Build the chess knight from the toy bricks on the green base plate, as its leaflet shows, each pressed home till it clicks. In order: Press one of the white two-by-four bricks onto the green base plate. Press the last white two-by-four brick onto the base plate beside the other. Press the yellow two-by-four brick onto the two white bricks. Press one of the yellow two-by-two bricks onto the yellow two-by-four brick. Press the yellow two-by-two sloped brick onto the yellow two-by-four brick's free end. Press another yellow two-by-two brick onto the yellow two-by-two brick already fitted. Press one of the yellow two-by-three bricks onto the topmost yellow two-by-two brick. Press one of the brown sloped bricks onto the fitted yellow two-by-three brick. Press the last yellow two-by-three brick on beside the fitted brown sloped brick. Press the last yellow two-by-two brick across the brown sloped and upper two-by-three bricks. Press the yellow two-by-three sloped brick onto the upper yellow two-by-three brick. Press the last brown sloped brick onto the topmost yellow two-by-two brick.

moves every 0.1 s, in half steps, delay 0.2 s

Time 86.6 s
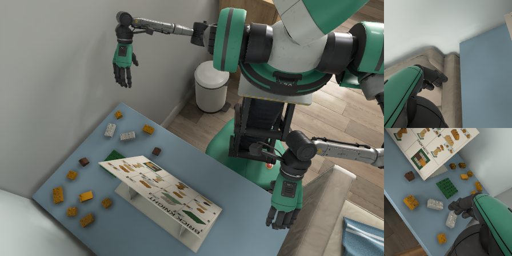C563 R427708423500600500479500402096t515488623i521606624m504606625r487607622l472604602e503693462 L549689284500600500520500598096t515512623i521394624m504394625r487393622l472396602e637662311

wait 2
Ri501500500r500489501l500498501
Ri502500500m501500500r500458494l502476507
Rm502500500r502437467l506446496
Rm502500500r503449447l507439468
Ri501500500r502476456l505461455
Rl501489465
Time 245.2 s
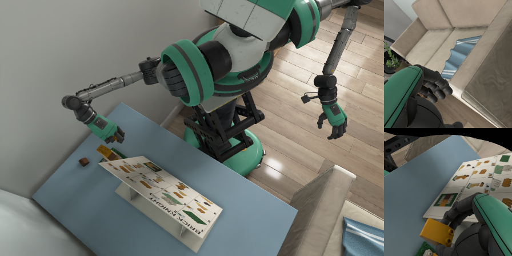C563 R413724358499600499589500455026t514526624i524566625m506566625r490543556l478541551e451695417 L631741365507599484457517589045t515483624i521423625m504422625r488422622l473420609e645652460

R500498467500490500500 B507507477
R500498464500490500500 B506507477
R499500464498490501500 B506506476
R499500464498490501500 B506507476
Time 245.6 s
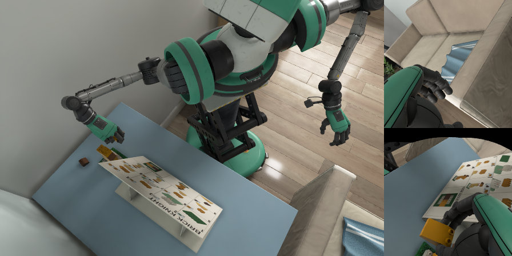C563 R413724358499600499589500455026t514526624i524566625m506566625r490543556l478541551e450696417 L632741357506599484464517592045t515483624i521423625m504422625r488422622l473420609e653652451

R497500463500490500500 B507507476
R498498462500490500500 B507507475
R498498463500490500500 B507507475
R499500462500490500500 B507508475
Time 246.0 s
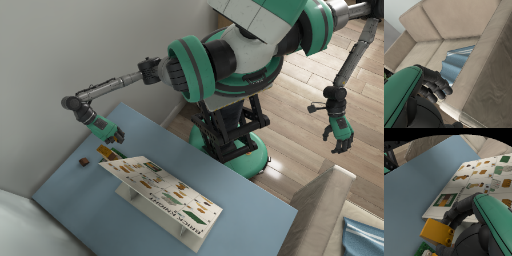C563 R413724358499600499589500455026t514526624i524566625m506566625r490543556l478541551e450696417 L632741349505599484470517594045t515483624i521423625m504422625r488422622l473420609e659652441

R498500462500490500500 B507508475
R501498462499490501500 B506507474
R500498462499490501500 B506507474
R498500463500490500500 B507507475
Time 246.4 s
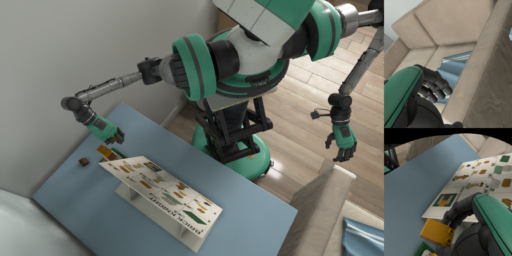C563 R413724358499600499589500455026t514526624i524566625m506566625r490543556l478541551e450696417 L632741340504599483477517596045t515483624i521423625m504422625r488422622l473420609e666652430

R498500462500490500500 B507508475
R499498460500490500500 B507507475
R498498463500490500500 B507507475
R498500463500490500500 B506507476
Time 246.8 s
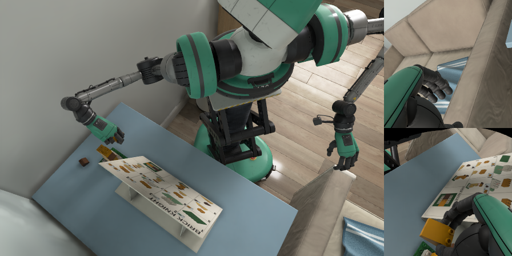C563 R413724357499600499589501455026t514526624i524566625m506566625r490543556l478541551e449696417 L630741332503599483485517597045t515483624i521423625m504422625r488422622l473420609e671652418

R499502464500490500500 B506507476
R500498466499490502500 B506507476
R499498466497492501500 B506507476
R498500466498492499500 B506507477
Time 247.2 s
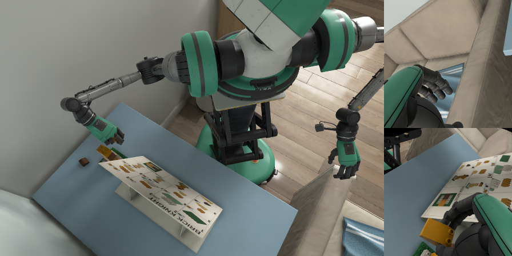C563 R413725357499600500589501455026t514526624i524566625m506566625r490543556l478541551e449695417 L629741324501599483492517598045t515483624i521423625m504422625r488422622l473420609e676652407

R498500468500490500500 B506506478
R498500468500492500500 B506506479
R499498469500492500500 B506506480
R499498469500492500500 B505506481
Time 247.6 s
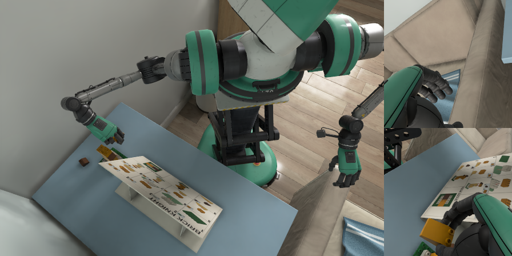C563 R413724357499600499590500455026t514526624i524566625m506566625r490543556l478541551e450695417 L626741316500599483498517599045t515483624i521423625m504422625r488422622l473420609e679652396

R499498472500492500500 B505506481
R498500474500494500500 B505505482
R499500475499494502500 B504505483
R499500475499494502500 B504505484
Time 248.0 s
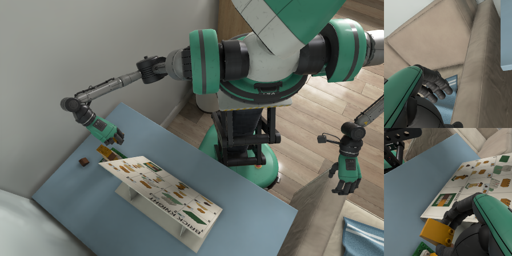C563 R413724357499600499589500455026t514526624i524566625m506566625r490543556l478541551e450694417 L624741310499599483504517598045t515483624i521423625m504422625r488422622l473420609e681652387

R499500479500494500500 B504505485
R500498480500494500500 B504504486
R500498480500494500500 B503503487
R499500482500494500500t503528490m500485493 B503503488
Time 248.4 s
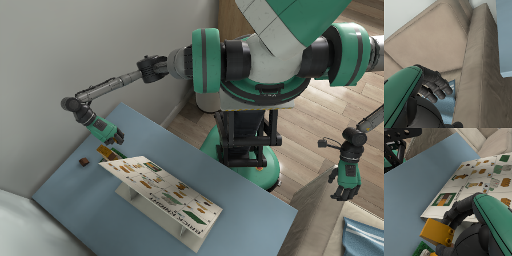C563 R413724357499600499589501455026t514526624i524566625m506566625r490543556l478541551e450693417 L622741305498599483509517598045t515483624i521423625m504422625r488422622l473420609e683652380

R498500484 B503503490
R499500487500498500500 B503503491
R500498489500496500500 B502502492
R499498491 B502502493
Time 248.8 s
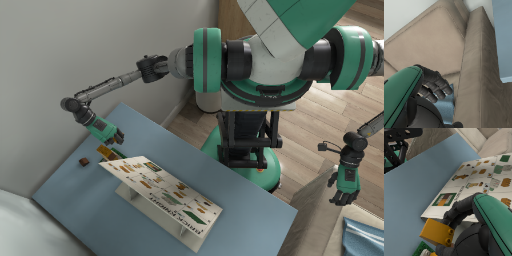C563 R413724357499600499589501455026t514525624i524566625m507566625r490543556l478541551e450692417 L620741301498599483512517598045t515483624i521423625m504422625r488422622l473420609e683652374

R498500493498498499500 B501502495
R500500494 B501502496
R501500496500498500500 B501501497
hold
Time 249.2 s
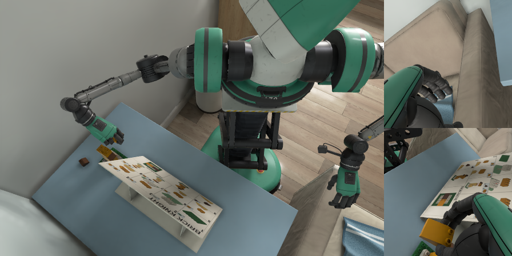C563 R413724357499600499589500455026t514525624i524566625m507566625r490543556l478541551e450692417 L620741299498599483514517598045t515483624i521423625m504422625r488422622l473420609e684652372

R499500497
hold
hold
hold
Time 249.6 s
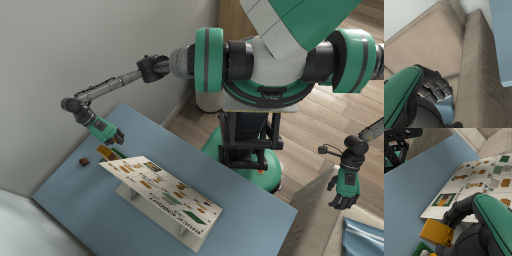C563 R413724356499600499590500456026t514525624i524566625m507566625r490543556l478541551e450692417 L619741299498599483514517597045t515483624i521423625m504422625r488422622l473420609e684652371

R505522508e504490518
R512550519e509478540
R520582533e514470554
R524604543e524482550
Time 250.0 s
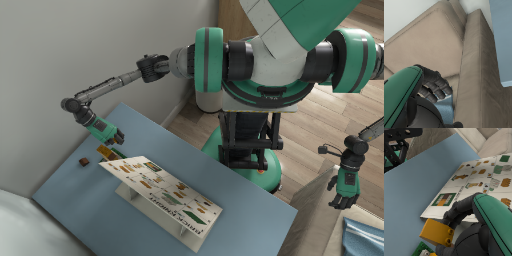C563 R414728357499600499590500455026t514525624i524566625m507566625r490543556l478541551e451690420 L619741299497599483514517597045t515483624i521423625m504422625r488422622l473420609e684652371

R529610549499502502500
R529602549499502502500t504529490m498485494
R526574544
R521542536
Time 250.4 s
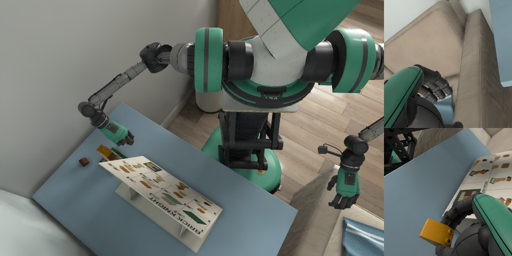C563 R419749367499600499589501455026t514525624i524566625m507566625r490543556l478541551e458690429 L619741299498599483514517597045t515483624i521423625m504422625r488422622l473420609e684652371

R512516519
R504504506
hold
hold
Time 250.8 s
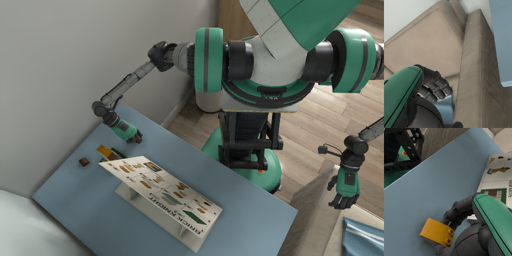C563 R423757373499600499589501454026t515525624i524566625m506566625r490543556l478541551e462691431 L619741299497599483514517597045t515483624i521423625m504422625r488422622l473420609e684652371

R500502500
R500506500
R500508500
R500510500
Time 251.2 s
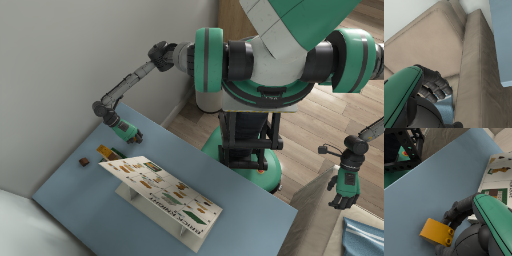C563 R423758373499600499589501454026t515525624i524566625m506566625r490543556l478541551e462691431 L619741299497599483514517597045t515483624i521423625m504422625r488422622l473420609e684652371

R500510500
R500510500
R500510500
R500510500
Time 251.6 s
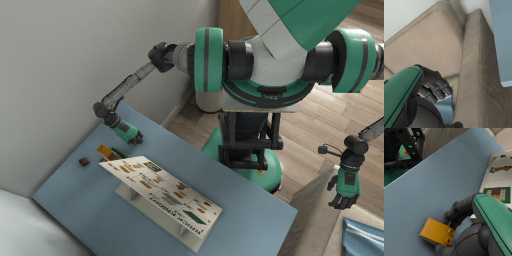C563 R423760373499600499589501454026t515525624i524566625m506566625r490543556l478541551e462692430 L619741299497599483514517597045t515483624i521423625m504422625r488422622l473420609e684652371

R500506500
R500498500
hold
hold
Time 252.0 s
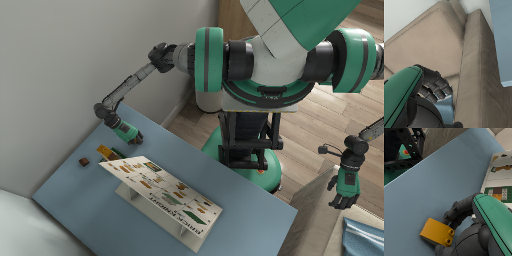C563 R423761373499600499589501454026t515525624i524566625m506566625r490543556l478541551e461692430 L620741299497599483514517597045t515483624i521423625m504422625r488422622l473420609e684652371

hold
hold
hold
Rt501515496i499492498m500493497
Rt500499500i500499500m500499500
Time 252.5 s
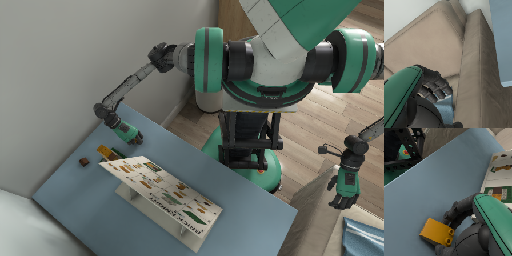C563 R423761373499600499589501454026t515525624i524566625m506566625r490543556l478541551e461692430 L619741299497599483514517597045t515483624i521423625m504422625r488422622l473420609e684652371

Ri500501500m500501500
Rt500499500i500502500m500502500
Rt500499500i500503500m500503500
Rt500498500i500503500m500503500
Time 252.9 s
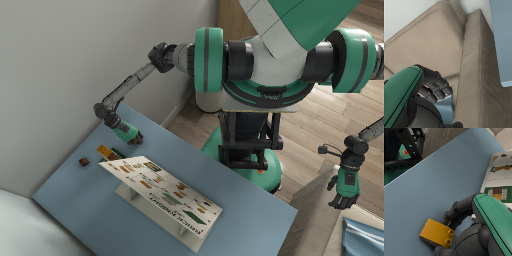C563 R423761373499600499589501454030t515522624i524568625m506568625r490543556l478541551e461692430 L619741299497599483514517597045t515483624i521423625m504422625r488422622l473420609e684652371

Rt500493500i500508500m500508500r500499502l500500502
Rt500494500r500498506l500499503
Rr500499505l501498506
Rt501499500i500502500m500502500r500499503l500499504
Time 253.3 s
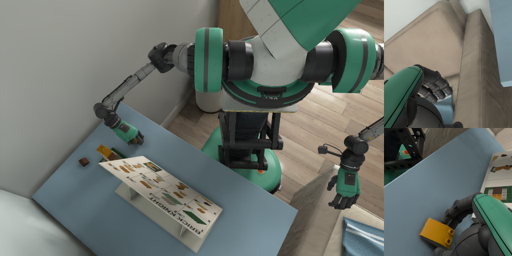C563 R423761373499600499589501454043t514517624i524575625m506575625r490542558l478541552e462692430 L619741299497599483514517597045t515483624i521423625m504422625r488422622l473420609e684652371

Rr500500502l500500502
Rr500500502l500500502
Rr500500502
Rr500500502
Rr500500502l501500502
hold
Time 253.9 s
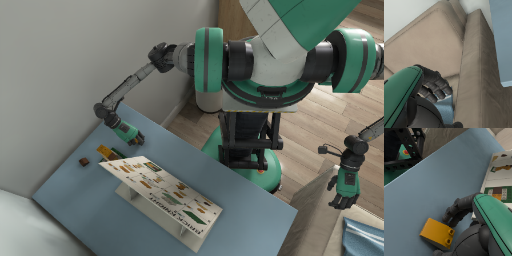C563 R423761373499600499589501454045t515516624i524577625m506577625r490541565l479539559e462692430 L619741299497599483514517597045t515483624i521423625m504422625r488422622l473420609e684652371

hold
Rr500499501
R500486500
R500464500500502500500
R501440498501520498500i500501500m500501500
R498422495499548497500
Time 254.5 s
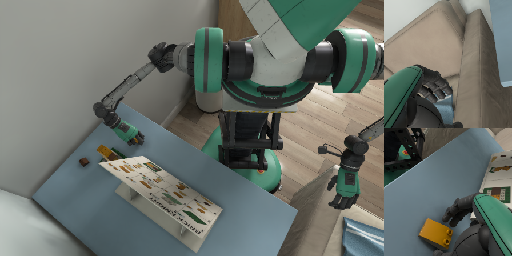C563 R423757373499600499589501454045t515516624i524577625m506577625r490540566l479540559e462691431 L619741299498599483514517597045t515483624i521423625m504422625r488422622l473420609e684652371

R496416492498570499500
R498424493498580499500
R499428497498584499500
R501424503498586499500
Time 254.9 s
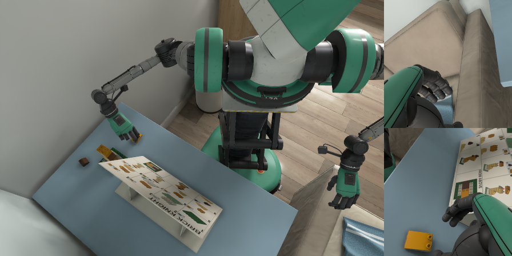C563 R422741371499600499560500420046t515516624i524577625m506578625r490540566l479540559e471691438 L619741299498599483514517597045t515483624i521423625m504422625r488422622l473420609e684652371

R504416508500586500500
R502410511503586499500
R489414502503584499500
R470426484505584498500
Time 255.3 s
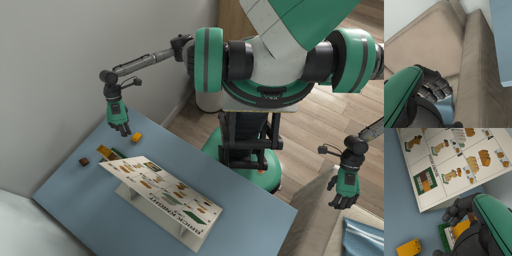C563 R423723372499600501501501400046t515516624i524577625m506578625r490540566l479540559e485691444 L619741299498599483514517597045t515483624i521423625m504422625r488422622l473420609e684652371

R459448468508584496500
R460472459508584495500e450520469
R472502460507584492500e455532460
R488530464507584492500e466528464
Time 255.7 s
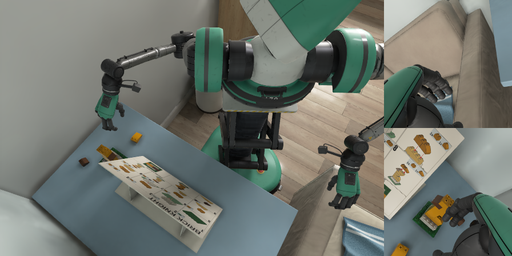C563 R416712367504600506443507418046t515516624i524577625m506578625r490540566l479540559e480691442 L619741299497599483514517597045t515483624i521423625m504422625r488422622l473420609e684652371

R504556472507582492500
R518576481505582491500
R525592496501584496500
R527600514500584504500e540524491
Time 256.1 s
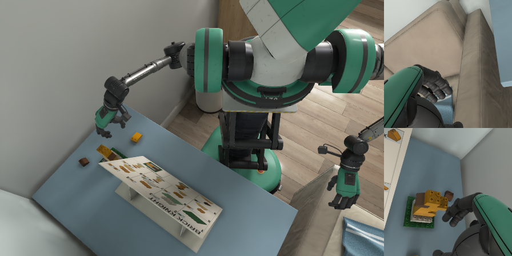C563 R416723361515599505407515466046t515516624i524577625m506578625r490540566l479540559e476697435 L619741299497599483514517597045t515483624i521423625m504422625r488422622l473420609e684652371

R527600531500580511500e533498514
R524600545502576518500e519482524
R521586546504562518500e513486518
R515560535504544517500e507496505
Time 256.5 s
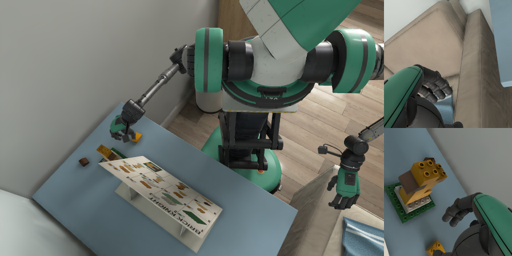C563 R421744367508600498404509525046t515516624i524577625m506578625r490540566l479540559e483699436 L619741299497599483514517597045t515483624i521423625m504422625r488422622l473420609e684652371

R507534522505526510500e500500500
R503514510e497498501
hold
hold
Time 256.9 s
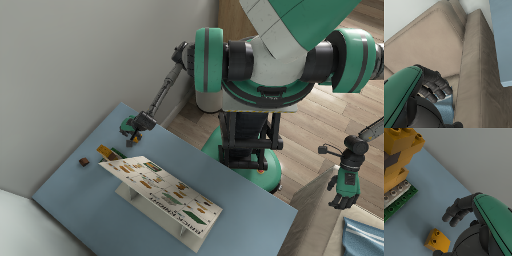C563 R423753372500600500411500546046t515516624i524577625m506578625r490540566l479540559e484698437 L619741299497599483514517597045t515483624i521423625m504422625r488422622l473420609e684652371

hold
R500518504
R500536506t500503500i500497500m500497500
R500542506t500508500i500492500m500492500
R499534502t500512500i500488500m500488500e491498501
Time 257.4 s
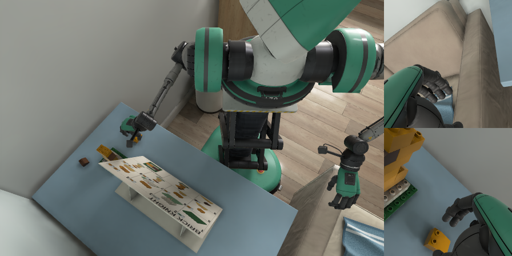C563 R423755373500600500411500545046t515516624i524577625m506578625r490540566l479540559e485698437 L619741299497599483514517597045t515483624i521423625m504422625r488422622l473420609e684652371

R500520500t500511500i500488500m500488500e486494503
R500506500t500501500i500498500m500498500e491496501
Rt501512497i499496498m500496498r500500498l500500499e500498500
Rt502523492i498491496m500492495r500500497l500500497
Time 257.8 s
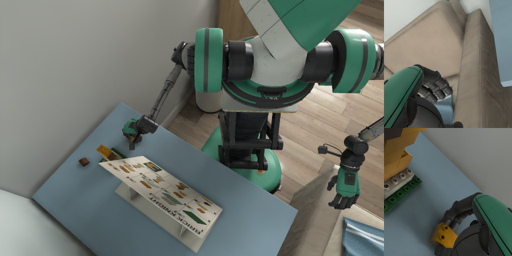C563 R423761373500600500411500545028t515524625i524567626m506567626r490540566l479540559e483698437 L619741299497599483514517597045t515483624i521423625m504422625r488422622l473420609e684652371

R500502500t503528490i498487496m500488495
Rm499488495r500500497l501500497
R500496500t502527491i499484496m499486495r500500497l501501498
R500476500l501501498
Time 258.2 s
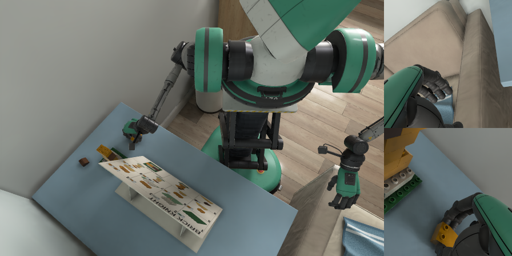C563 R423761373500600500411500545026t516527624i523568625m507568625r490540563l479540557e484698437 L619741299497599483514517597045t515483624i521423625m504422625r488422622l473420609e684652371

R499448497r500500497l500500498
R490416488500498500500e478488502
R481400478500490500500r500501497l500500498e463484501
R479416475500460500500e473464520
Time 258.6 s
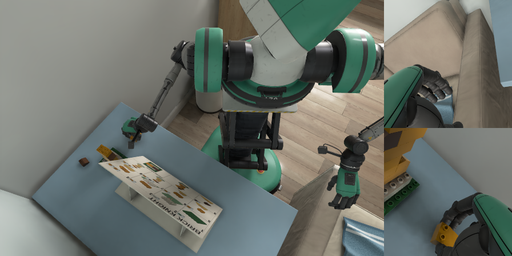C563 R423754373500600500411500545026t515527624i524567625m506568625r490540560l479540554e482697438 L619741299497599483514517597045t515483624i521423625m504422625r488422622l473420609e684652371

R484444481501430498500e508460535
R486462486501416498500t503527490r500501498l500501498e531460542
R487466489500414500500e532458540
R487468489499412502500e520448537
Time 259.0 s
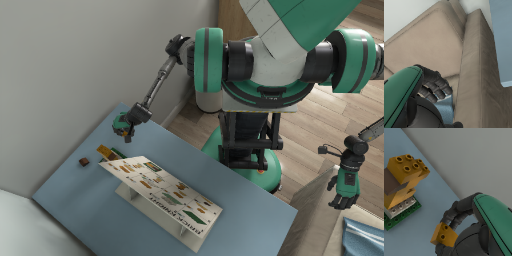C563 R419738368501600501401501512026t515527624i524567625m506567625r490541558l479540553e481689444 L619741299498599483514517597045t515483624i521423625m504422625r488422622l473420609e684652371

R488470487499412502500r499502499e516466525
R486470486498414499500e510492508
R480466484498418499500e495514492
R466448470497434501500e464532470
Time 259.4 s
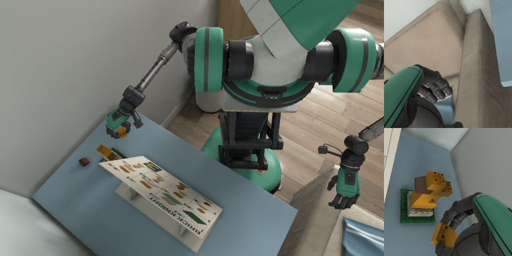C563 R416732366501600501413501450026t515527624i524567625m506567625r490542556l478541551e484683448 L619741299497599483514517597045t515483624i521423625m504422625r488422622l473420609e684652371

R450438458497456501500e438544449
R430450446498478499500e413530440
R418474440
R432498449
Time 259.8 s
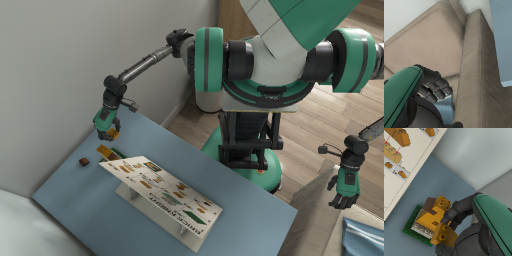C563 R408721358500600500442500419026t515527624i524567625m506567625r490543556l478541551e472689439 L619741299497599483514517597045t515483624i521423625m504422625r488422622l473420609e684652371

R456512464
R478512483
hold
hold
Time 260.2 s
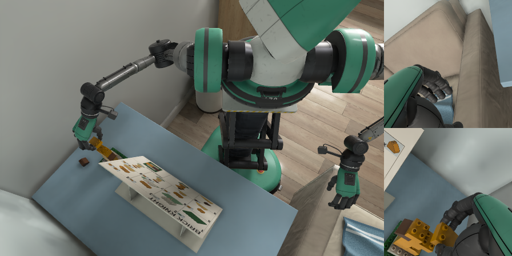C563 R395721349501600500443501418026t515527624i524567625m506568625r490543556l478541551e460689432 L619741299498599483514517597045t515483624i521423625m504422625r488422622l473420609e684652371

R502500501t504527490i497485495
R502502501
R505506504499502497500
R511510506499506497500
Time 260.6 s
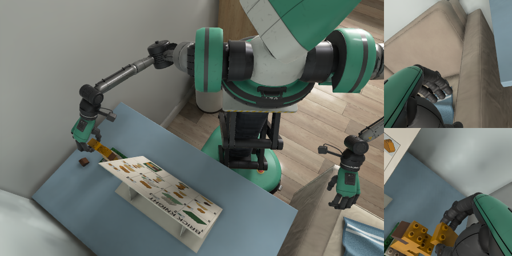C563 R395721349500600500443500418026t515527624i524567625m506567625r490543556l478541551e461689432 L619741299497599483514517597045t515483624i521423625m504422625r488422622l473420609e684652371

R509514505
R504516501
R500520500
R500524500
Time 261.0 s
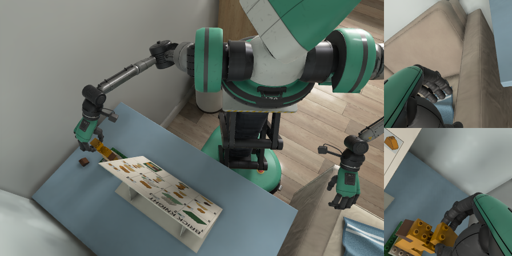C563 R397723350502600499440500420026t516526624i523567625m506567625r490543556l478541551e463690433 L619741299497599483514517597045t515483624i521423625m504422625r488422622l473420609e684652371

R500524500
R501518498
R501514498
R502512501
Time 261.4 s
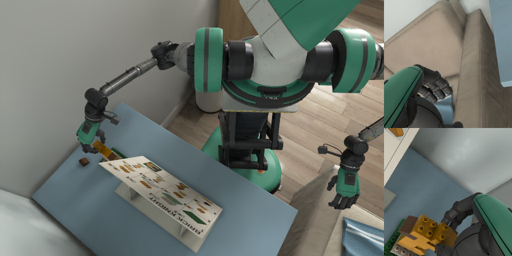C563 R397728350502600499441500420026t516526624i523567625m506567625r490543556l478541551e464691432 L619741299497599483514517597045t515483624i521423625m504422625r488422622l473420609e684652371

R503512499
R503512497
R505518498
R504522500
